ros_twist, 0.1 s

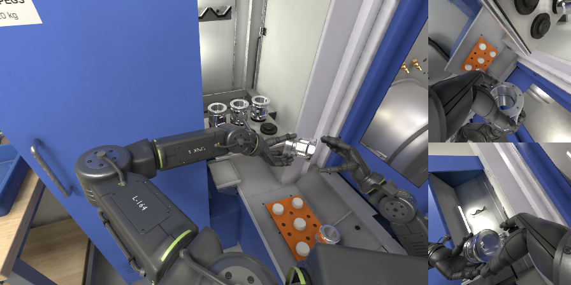R 490 -5 1060, 21 97 -8, 88 -16 45, 81, tips 12 -11 103, 17 87 105, 3 89 106, -11 90 102, -24 88 86. L 512 85 1059, 33 -94 10, -14 5 99, 71, tips 11 3 105, 18 -85 106, 2 -75 106, -10 -78 102, -23 -79 90. Base. Camera 5 220 1478, 75 14 -64, 17 -99 -2

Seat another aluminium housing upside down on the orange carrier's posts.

right_twist: {linear: {x: 0.000, y: 0.000, z: 0.000}, angular: {x: 0.00, y: 0.00, z: 0.00}}
right_gripper: {position: 0.081}
right_thumb: {thumb_x: 0.000, thumb_y: 0.000, thumb_z: 0.000}
right_index: {index_x: 0.000, index_y: 0.000, index_z: 0.000}
right_middle: {middle_x: 0.000, middle_y: 0.000, middle_z: 0.000}
right_ring: {ring_x: 0.000, ring_y: 0.000, ring_z: 0.000}
right_little: {little_x: 0.000, little_y: 0.000, little_z: 0.000}
left_twist: {linear: {x: 0.000, y: 0.000, z: 0.000}, angular: {x: 0.00, y: 0.00, z: 0.00}}
left_gripper: {position: 0.056}
left_thumb: {thumb_x: 0.000, thumb_y: 0.000, thumb_z: 0.000}
left_index: {index_x: 0.000, index_y: 0.000, index_z: 0.000}
left_middle: {middle_x: 0.000, middle_y: 0.000, middle_z: 0.000}
left_ring: {ring_x: 0.000, ring_y: 0.000, ring_z: 0.000}
left_little: {little_x: 0.000, little_y: 0.000, little_z: 0.000}
cmd_vel: {linear: {x: 0.000, y: 0.000}, angular: {z: 0.00}}
